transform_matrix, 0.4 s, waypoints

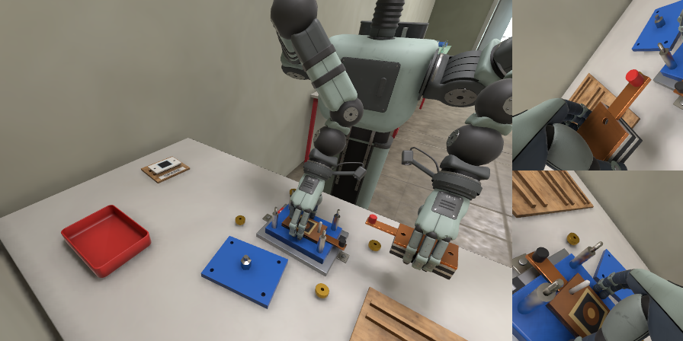R 436 4 822, 2 1 -100, 100 -5 2, 66, tips 13 0 104, 20 79 105, 5 79 105, -8 34 55. L 444 212 886, -1 1 -100, -100 9 1, 50, tips 13 -7 104, 18 -70 105, 3 -70 105, -10 -70 102. Base. Camera 853 128 1239, -71 -45 -54, -55 84 2
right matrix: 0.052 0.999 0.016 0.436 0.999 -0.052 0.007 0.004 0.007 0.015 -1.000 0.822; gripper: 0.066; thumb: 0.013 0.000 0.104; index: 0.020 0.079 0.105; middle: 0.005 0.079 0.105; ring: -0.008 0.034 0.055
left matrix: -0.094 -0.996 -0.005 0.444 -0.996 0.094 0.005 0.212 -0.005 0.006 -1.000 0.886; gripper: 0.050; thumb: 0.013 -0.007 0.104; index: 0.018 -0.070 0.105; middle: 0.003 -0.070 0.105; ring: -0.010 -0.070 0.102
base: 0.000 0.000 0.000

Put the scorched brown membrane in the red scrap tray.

right matrix: 0.052 0.999 0.016 0.436 0.999 -0.052 0.007 0.004 0.008 0.016 -1.000 0.823; gripper: 0.047; thumb: 0.013 0.010 0.104; index: 0.020 0.069 0.105; middle: 0.005 0.069 0.105; ring: -0.008 0.033 0.055
left matrix: -0.094 -0.996 -0.005 0.444 -0.996 0.094 0.006 0.212 -0.006 0.005 -1.000 0.888; gripper: 0.036; thumb: 0.012 -0.031 0.101; index: 0.017 -0.057 0.104; middle: 0.003 -0.062 0.103; ring: -0.011 -0.067 0.102
